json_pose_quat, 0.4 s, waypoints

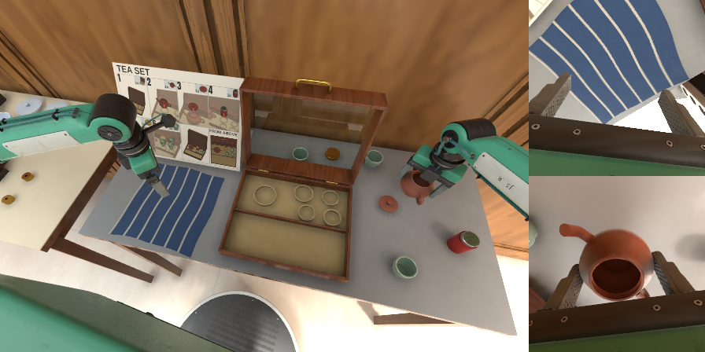R 659 -401 887, 0 0 -100, -39 -92 0, 85. L 420 281 964, -1 -1 -100, -67 -74 1, 110. Base. Camera 193 -109 1507, 49 19 -85, 32 -95 -2
{"right": {"position": [0.659, -0.401, 0.887], "rotation": [0.002, -0.980, 0.201, -0.002], "gripper": 0.085}, "left": {"position": [0.420, 0.281, 0.964], "rotation": [0.006, 0.933, -0.359, -0.001], "gripper": 0.110}, "base": [0.000, 0.000, 0.000]}

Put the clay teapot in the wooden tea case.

{"right": {"position": [0.568, -0.286, 0.914], "rotation": [0.004, -0.999, -0.035, 0.004], "gripper": 0.080}, "left": {"position": [0.420, 0.282, 0.964]}}
